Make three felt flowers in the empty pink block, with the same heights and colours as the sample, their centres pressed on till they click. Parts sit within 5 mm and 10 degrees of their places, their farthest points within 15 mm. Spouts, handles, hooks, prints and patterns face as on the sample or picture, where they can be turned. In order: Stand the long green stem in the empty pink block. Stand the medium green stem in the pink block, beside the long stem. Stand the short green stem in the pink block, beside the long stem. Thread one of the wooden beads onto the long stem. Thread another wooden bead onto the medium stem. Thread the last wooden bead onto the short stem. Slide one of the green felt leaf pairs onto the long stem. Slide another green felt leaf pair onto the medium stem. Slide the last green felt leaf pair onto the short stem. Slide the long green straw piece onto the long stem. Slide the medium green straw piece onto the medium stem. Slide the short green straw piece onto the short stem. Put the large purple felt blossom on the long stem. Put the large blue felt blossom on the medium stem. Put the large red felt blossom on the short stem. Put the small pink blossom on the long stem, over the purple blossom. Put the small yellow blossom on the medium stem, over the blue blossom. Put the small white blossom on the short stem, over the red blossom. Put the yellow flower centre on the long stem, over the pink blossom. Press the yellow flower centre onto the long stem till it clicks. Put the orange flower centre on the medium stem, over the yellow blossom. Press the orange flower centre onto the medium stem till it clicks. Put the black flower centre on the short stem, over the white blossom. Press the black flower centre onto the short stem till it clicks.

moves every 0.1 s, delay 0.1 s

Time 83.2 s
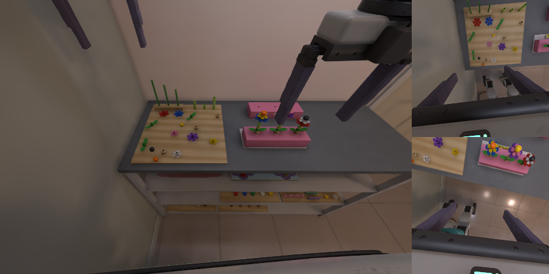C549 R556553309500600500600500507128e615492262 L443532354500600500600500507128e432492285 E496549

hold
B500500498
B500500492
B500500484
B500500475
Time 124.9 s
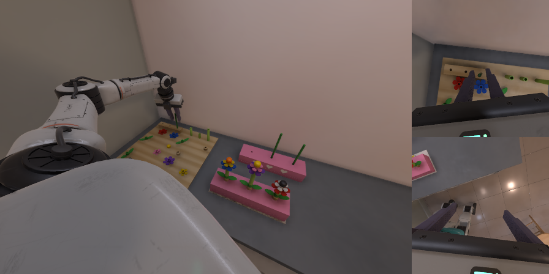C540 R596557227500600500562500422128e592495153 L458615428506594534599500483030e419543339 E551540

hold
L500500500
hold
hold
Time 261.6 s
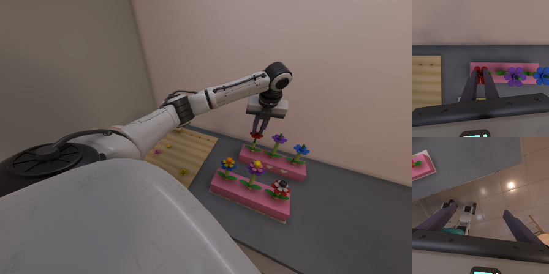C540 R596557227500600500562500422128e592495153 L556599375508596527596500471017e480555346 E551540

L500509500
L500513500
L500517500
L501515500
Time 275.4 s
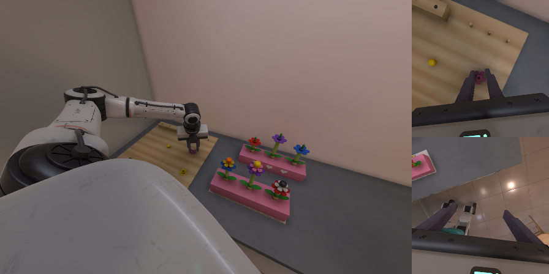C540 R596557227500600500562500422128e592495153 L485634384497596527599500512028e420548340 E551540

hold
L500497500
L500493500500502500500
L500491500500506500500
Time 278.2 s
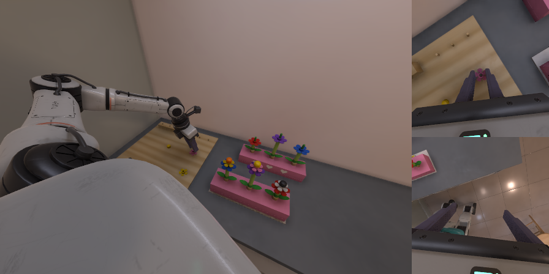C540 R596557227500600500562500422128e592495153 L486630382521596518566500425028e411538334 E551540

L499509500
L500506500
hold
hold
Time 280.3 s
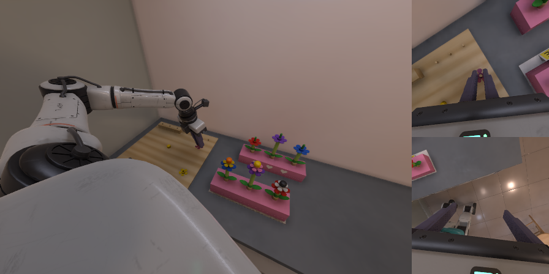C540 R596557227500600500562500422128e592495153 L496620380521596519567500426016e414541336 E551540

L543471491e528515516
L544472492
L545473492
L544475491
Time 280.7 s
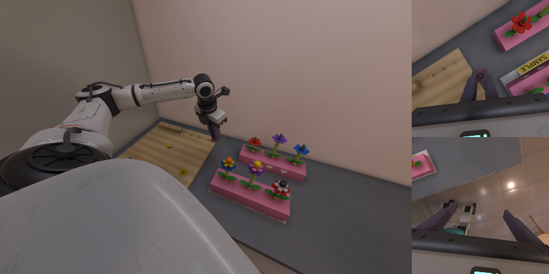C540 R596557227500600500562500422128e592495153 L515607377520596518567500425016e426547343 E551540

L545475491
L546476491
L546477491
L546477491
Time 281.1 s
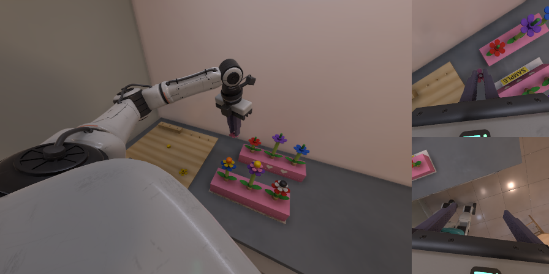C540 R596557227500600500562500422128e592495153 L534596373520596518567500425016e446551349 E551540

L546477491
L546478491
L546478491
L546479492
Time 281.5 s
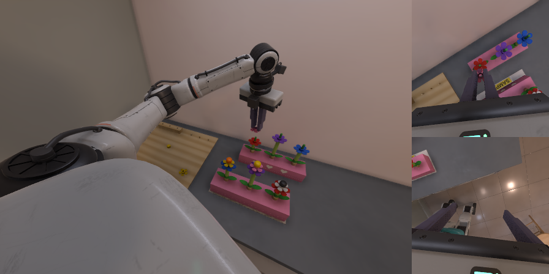C540 R596557227500600500562500422128e592495153 L554586369520596518567500425016e469549349 E551540

L544480492
L538483493
L530487494
L521493496
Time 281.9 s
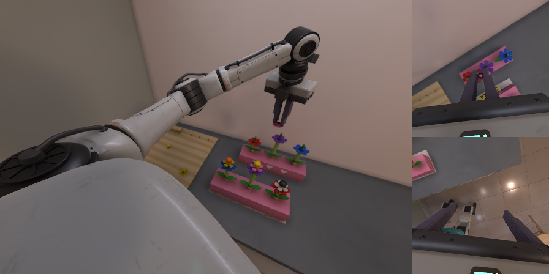C540 R596557227500600500562500422128e591495153 L572578365520596518567500425016e488543344 E551540

L513497498
L506499499
hold
hold
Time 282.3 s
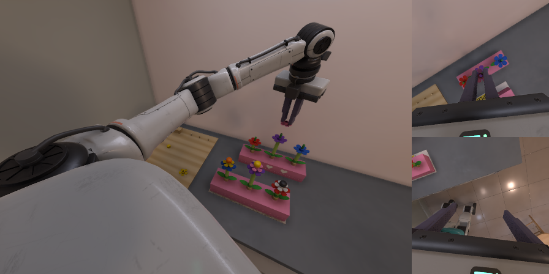C540 R596557227500600500562500422128e592495153 L577576364520596519567500425016e495541342 E551540

hold
L500505500500502499500
L501510500500505500500
L501517500500506500500
L501521500500506500500e494507503
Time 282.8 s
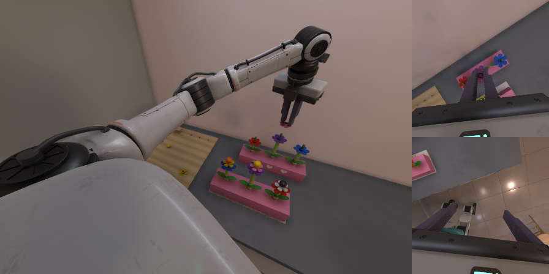C540 R596557227500600500562500422128e592495153 L577579364522596518564500423016e494542342 E551540

L501520500500504500500
L500515500
L500511500
L500509500
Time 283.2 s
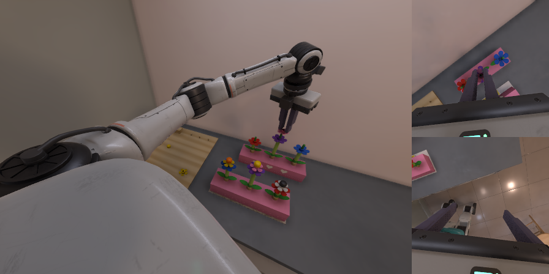C540 R596557227500600500562500422128e592495153 L577587364522596516559500420016e492546343 E551540

L500509500
L500510501
L500510501
L500509500
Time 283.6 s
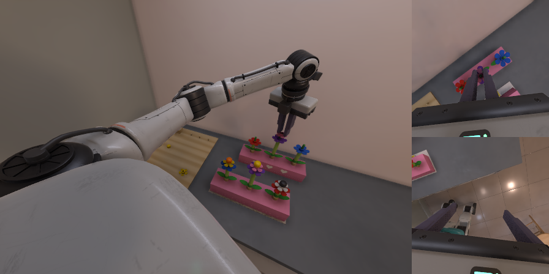C540 R596557227500600500562500422128e592495153 L578591364522596517559500420016e491548343 E551540

hold
hold
hold
L500500500500500500510
L500500500500500500509
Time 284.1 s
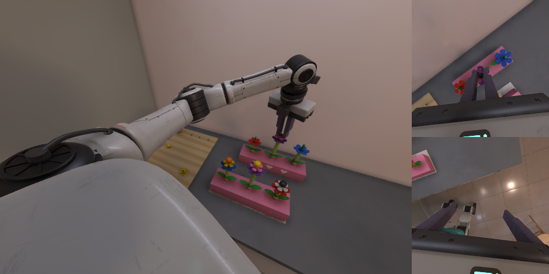C540 R596557227500600500562500422128e592495153 L578593364522596517560500420016e491549343 E551540

hold
hold
L498498499
L494493496
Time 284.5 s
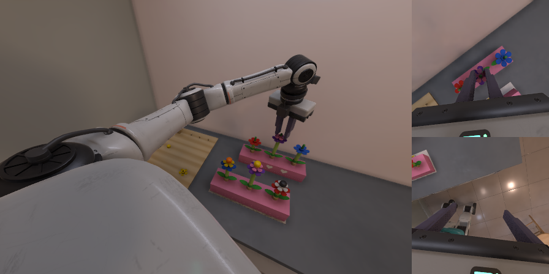C540 R596557227500600500562500422128e592495153 L577593364522596517560500420025e491549343 E551540

L488487493
L481484490500501500500
L471487490
L459496492500501500500
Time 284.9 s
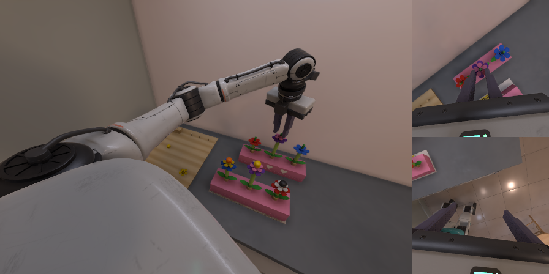C540 R596557227500600500562500422128e592495153 L572588361523596517559500419025e486548345 E551540

L450504494499502500500
L447509495499502501500
L447512495499502501500
L447515495499502501500e443500501
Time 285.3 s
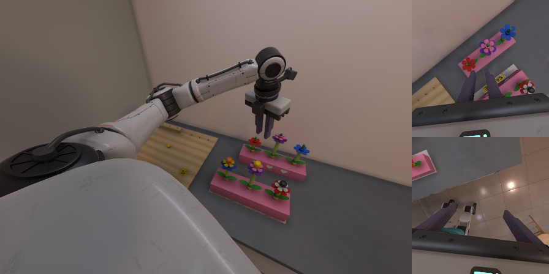C540 R596557227500600500562500422128e592495152 L553588359524596517557500418025e467551349 E551540

L447516496499503501500
L447518496499503501500
L449519496499503500500
L449519496500503500500
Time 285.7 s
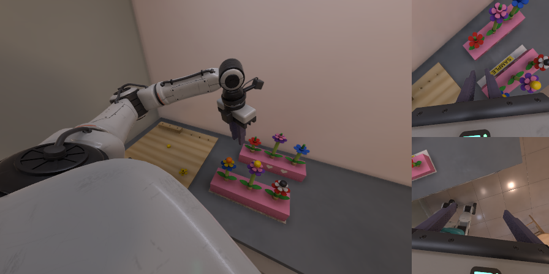C540 R596556227500600500562500422128e592495153 L530595357524596515554500416025e441551348 E551540

L450520495
L450521495499502501500
L451523496499503501500
L451524496500503500500
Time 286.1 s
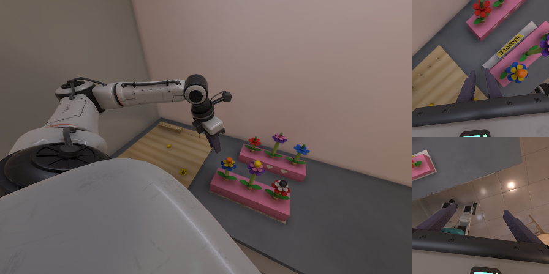C540 R596556227500600500562500422128e592495153 L508604355524596514551500414025e416542338 E551540

L452525495500502500500
L454526495499502501500
L460526496
L469525498500501500500
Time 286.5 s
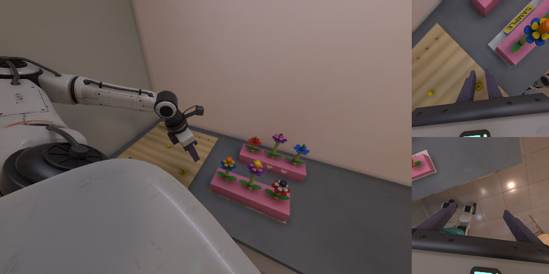C540 R596556227500600500562500422128e592495153 L487615353525596513548500412025e402526324 E551540

L479521498
L488516499
L495510500
hold
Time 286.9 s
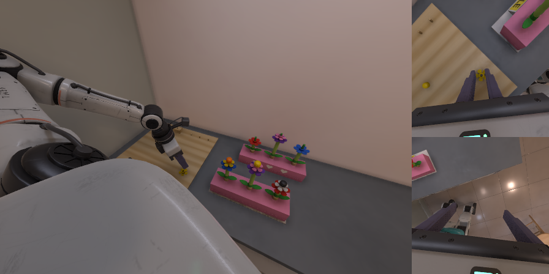C540 R596556227500600500562500422128e592495153 L477624352525596513547500412025e399521320 E551540

hold
hold
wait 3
L501500500
hold
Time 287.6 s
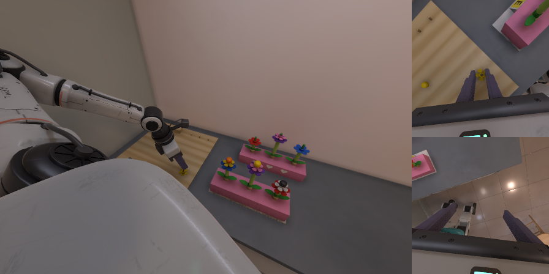C540 R596556227500600500562500422128e592495153 L477625352525596513547500412025e400522320 E551540

hold
hold
L499506499
L498513498
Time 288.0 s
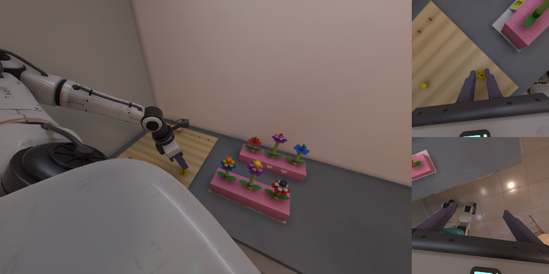C540 R596556227500600500562500422128e592495153 L477625352525596513547500412025e400522320 E551540

L499516498
L499516499
L500513500
L500509500
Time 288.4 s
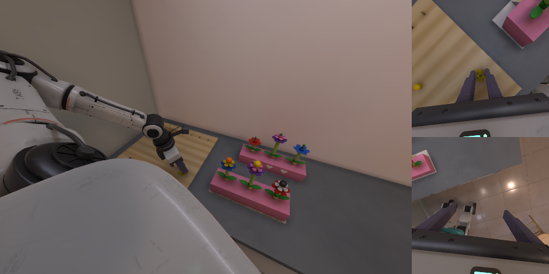C540 R596556227500600500562500422128e592495153 L476632351525596513547500412025e401524323 E551540

hold
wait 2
L500500500500500500494
hold
hold
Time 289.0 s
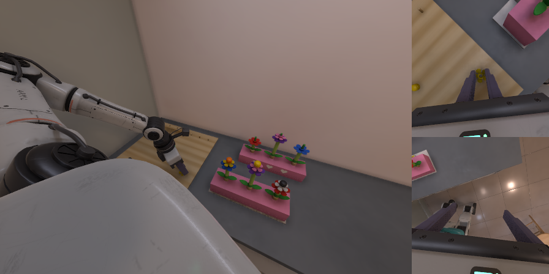C540 R596556227500600500562500422128e592495153 L476634351525596513547500412025e402525324 E551540

hold
L500500500500500500494
hold
L500500500500500500494
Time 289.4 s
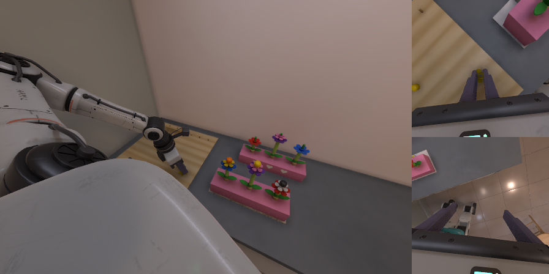C540 R596556227500600500562500422128e592495153 L476634351525596513547500412017e402525324 E551540

hold
hold
hold
L500493500
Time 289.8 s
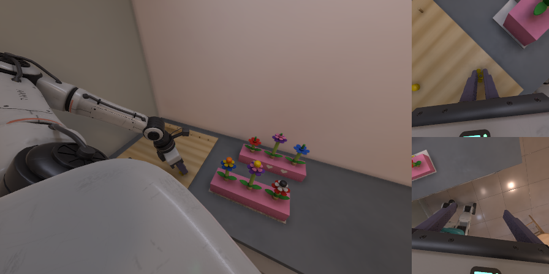C540 R596556227500600500562500422128e592495153 L476634351525596513547500412016e402525324 E551540

L501484500e493497492
L506471500
L513462500
L523458500
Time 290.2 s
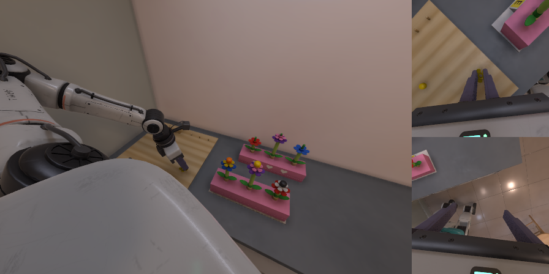C540 R596557227500600500562500422128e592495153 L478625351525596513547500412016e400524321 E551540

L532458501
L539462501
L543466502
L546470502
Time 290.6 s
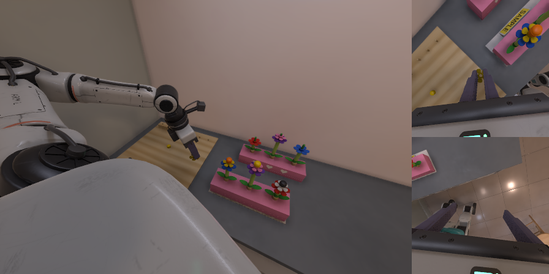C540 R596557227500600500562500422128e592495153 L493607352524596513547500412016e402528325 E551540

L548474502500499500500
L550477502
L551479502e558531530
L551481501
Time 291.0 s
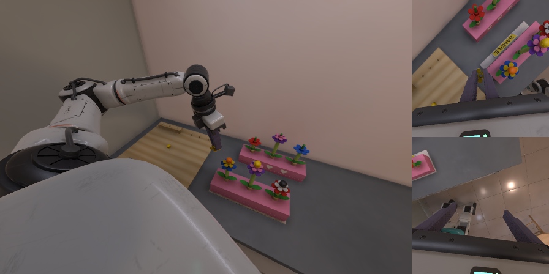C540 R596557227500600500562500422128e592495153 L514596352524596513547500412016e420544340 E551540

L552483501
L553485501
L554486501
L554487501
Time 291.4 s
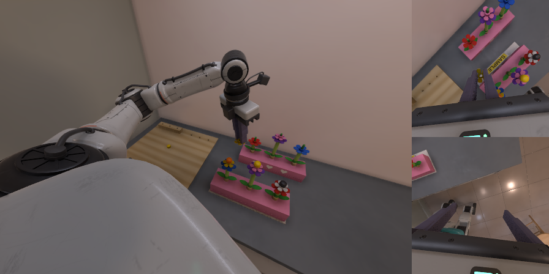C540 R596557227500600500562500422128e592495153 L537588353524596513547500412016e448552349 E551540

L554489501501499499500
L554490501
L555491502
L555492502
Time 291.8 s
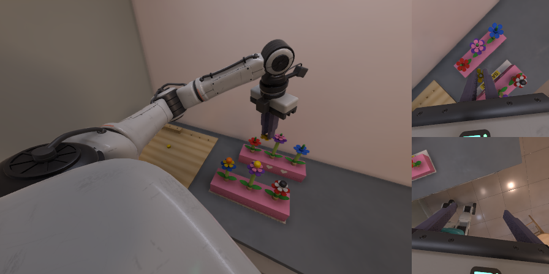C540 R596557227500600500562500422128e592495153 L560583353523596513548500412016e473551348 E551540

L555494502
L554495502
L552497502
L546500502501499499500
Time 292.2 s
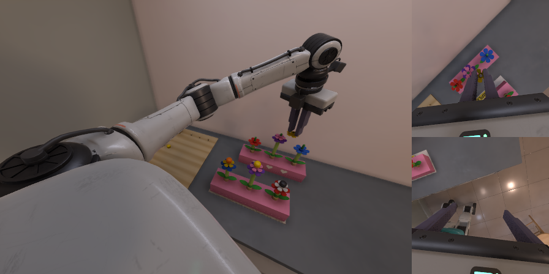C540 R596557227500600500562500422128e592495153 L583581354523596513548500412016e496545341 E551540

L537503502
L524506502
L513508502
L505506502
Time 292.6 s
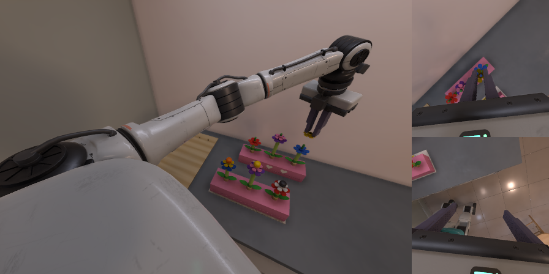C540 R596557227500600500562500422128e591495153 L597582354523596514549501413016e511540330 E551540

hold
hold
hold
L501508501500502499500
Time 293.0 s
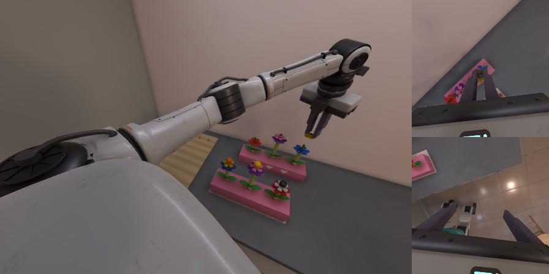C540 R596557227500600500562500422128e592495153 L598583354524596514549500413016e511541330 E551540

L501515501500503499500
L500521501e496509504
L500521501500502500500
L500518500
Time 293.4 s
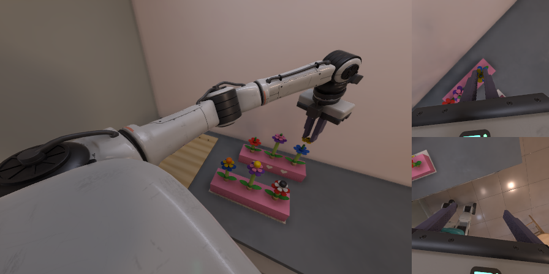C540 R596557227500600500562500422128e592495153 L598590354525596513547500411016e510544331 E551540

L500513500
L500510500
L500511500
L500515500
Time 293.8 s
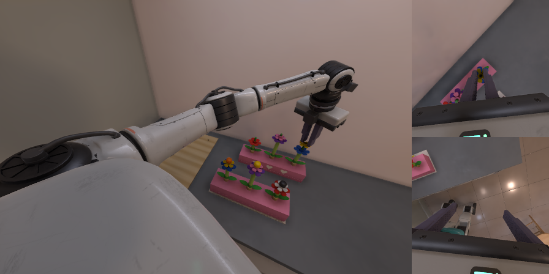C540 R596557228500600500562500422128e592495153 L598595354526596513545500411016e509547332 E551540

L499518501
L498519501
hold
hold
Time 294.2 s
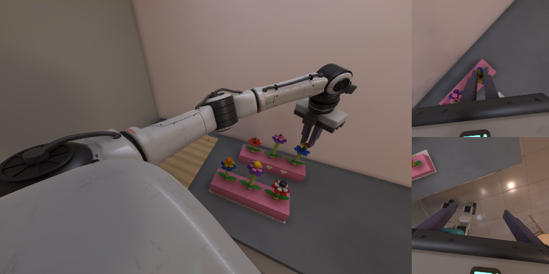C540 R596557228500600500562500422128e592495153 L599596355527595514545500411016e509548332 E551540

L498508501
L498499501
L499487501
L500475500
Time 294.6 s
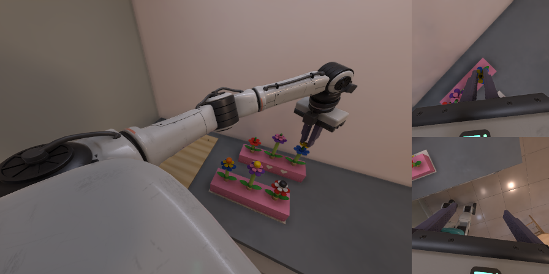C540 R596557227500600500562500422128e592495152 L598595354525596513546500411016e509547331 E551540

L500474499
L500482500
L500492500
hold
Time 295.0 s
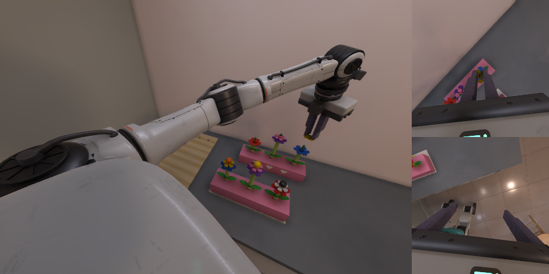C540 R596557227500600500562500422128e592495153 L598586354525596513545500411016e511542330 E551540

hold
hold
hold
L499501501
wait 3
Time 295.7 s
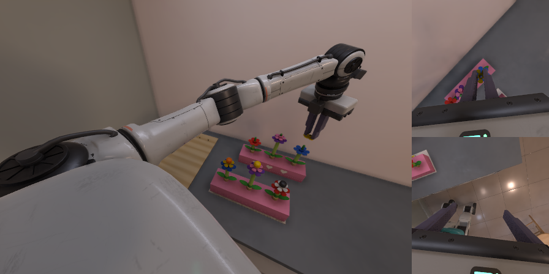C540 R596557227500600500562500422128e592495153 L598586355525596513546500411016e510542331 E551540

L499494500
L496487501
L485483504
L473484507499499500500
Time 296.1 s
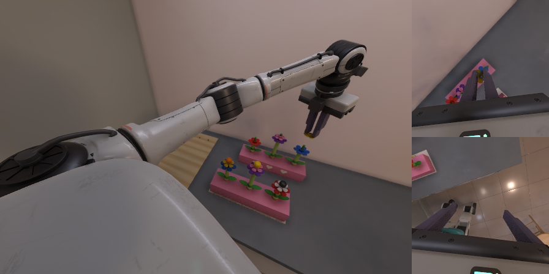C540 R596557227500600500562500422128e592495153 L597583355525596513546500411016e510541331 E551540

L460492511499499500500e463506526
L452501512e454510528
L449507512500499500500
L449510512
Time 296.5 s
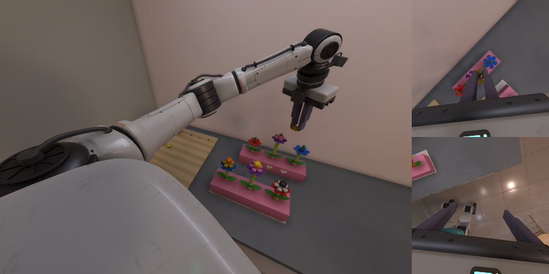C540 R596557227500600500562500422128e592495153 L581579359526596514546500411016e495543341 E551540

L450514513499499501500
L450517513499498500500
L451518512
L452519512500499500500
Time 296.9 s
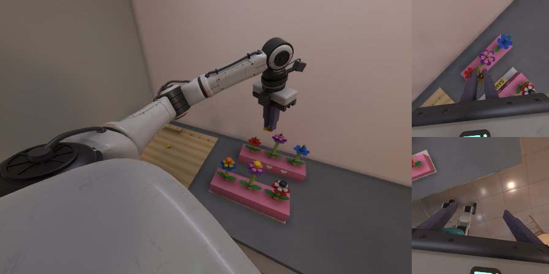C540 R596557227500600500562500422128e592495153 L560584364526595514549500413016e473550348 E551540

L452520512500499501500
L453521512500498501500
L454522512
L454524512500499500500
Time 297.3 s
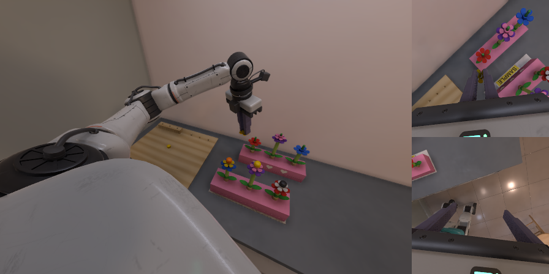C540 R596557227500600500562500422128e592495153 L539593370526595515550500414016e451553349 E551540

L454525511
L455525511500498500500
L456526511
L457528511500499500500
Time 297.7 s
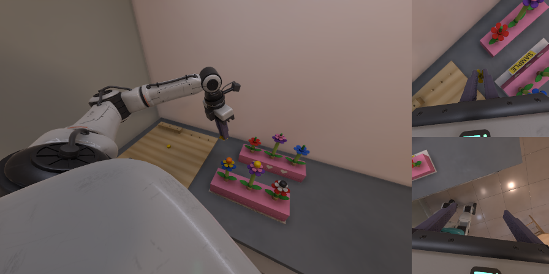C540 R596557227500600500562500422128e592495153 L519604375526595516552500415016e430551344 E551540

L457530511500499499500
L459532510
L462533510500499500500
L466534509
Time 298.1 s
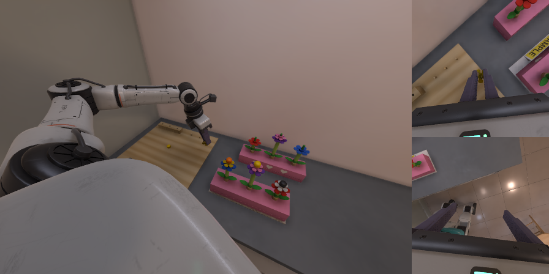C540 R596557227500600500562500422128e592495153 L500617379527595516553499415016e415542337 E551540

L474532507500499500500
L482528504500499500500
L489521502
L495514501
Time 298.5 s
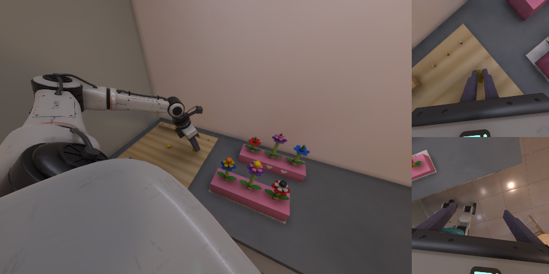C540 R596557227500600500562500422128e592495153 L489630382526595516554499416016e411538335 E551540

L499507501
hold
hold
L500502500500500500511
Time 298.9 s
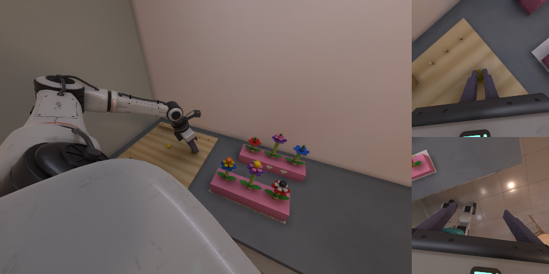C540 R596557228500600500562500422128e592495153 L487634383526595517554500416016e412539335 E551540

hold
hold
hold
hold
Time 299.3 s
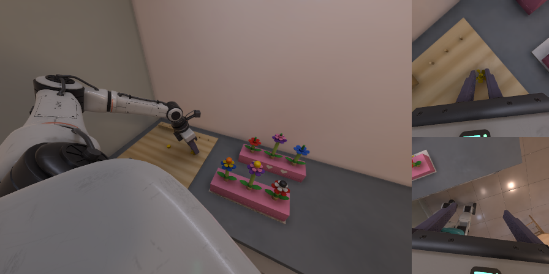C540 R596557227500600500562500422128e592495153 L487634383527595517554499416027e412539335 E551540

L500495499500498500500
L500491500500497500500
L500490501500493501500
L500492500499488501500
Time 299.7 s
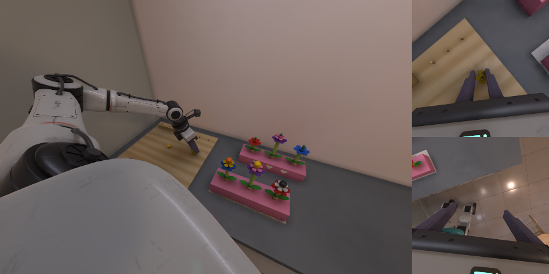C540 R596557227500600500562500422128e592495153 L487632383526595517556500417027e411538334 E551540

L500494500499485501500
L500495501500483501500
L500496501500483500500
L499497501499483500500
